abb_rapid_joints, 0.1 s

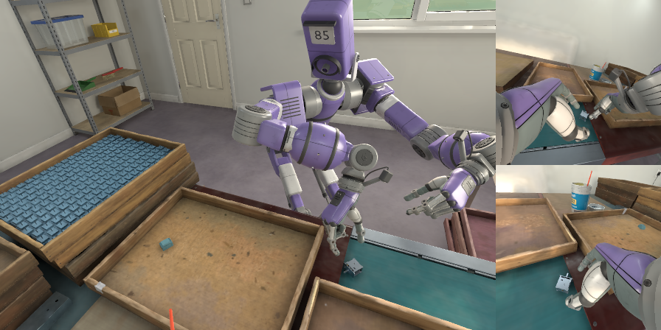R joints -30 139 64 105 68 -91 159, 614 -232 821, 41 12 -90, 7 -99 -10, 39, tips 15 10 125, 15 84 126, 6 44 74, -10 41 66. L joints 105 10 -33 64 90 -76 10, 625 -74 910, -44 -65 -63, -76 64 -13, 29, tips 15 -16 124, 15 -77 126, 6 -44 74, -10 -40 66. Torso joints 222. Camera 996 -581 1407, -80 22 -56, 32 94 -8
T_ROB_R: MoveAbsJ [-29.9,139.1,63.8,105.5,67.6,-91.5,158.9], vmax, fine, tool0;
T_ROB_R: g_MoveTo 38.9;
T_ROB_R: Set_thumb [15.1,9.7,124.6];
T_ROB_R: Set_index [15.4,83.6,125.6];
T_ROB_R: Set_middle [6.0,43.7,74.0];
T_ROB_R: Set_ring [-10.1,40.6,66.4];
T_ROB_L: MoveAbsJ [104.8,10.1,-33.0,64.3,90.1,-75.8,10.0], vmax, fine, tool0;
T_ROB_L: g_MoveTo 28.8;
T_ROB_L: Set_thumb [14.8,-16.4,124.4];
T_ROB_L: Set_index [15.0,-76.7,125.6];
T_ROB_L: Set_middle [6.3,-43.6,74.3];
T_ROB_L: Set_ring [-10.0,-40.3,66.1];
Set_torso [221.8];

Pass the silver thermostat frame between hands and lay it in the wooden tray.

T_ROB_R: MoveAbsJ [-31.7,139.4,62.9,104.0,66.0,-89.7,159.0], vmax, fine, tool0;
T_ROB_R: g_MoveTo 33.0;
T_ROB_R: Set_thumb [15.1,13.4,124.6];
T_ROB_R: Set_index [15.4,78.6,125.6];
T_ROB_R: Set_middle [6.0,43.7,73.9];
T_ROB_R: Set_ring [-10.1,40.8,66.5];
T_ROB_L: g_MoveTo 29.2;
T_ROB_L: Set_thumb [14.6,-16.3,124.4];
T_ROB_L: Set_index [15.4,-76.5,125.4];
T_ROB_L: Set_middle [6.0,-43.6,74.7];
T_ROB_L: Set_ring [-10.0,-40.3,66.7];
